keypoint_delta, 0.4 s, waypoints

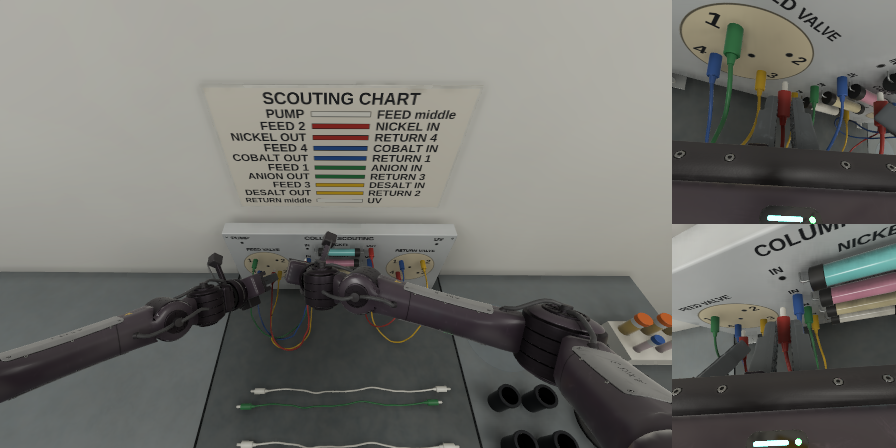R -76 624 411, -25 70 67, 94 34 -1, 12. L -173 679 410, 42 62 67, 83 -56 0, 12. Base. Head 0 48. Camera 851, 0 75 67, 100 0 0

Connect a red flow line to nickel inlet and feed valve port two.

R500500503512504500489495500 L500500503490506500510493500 E501500
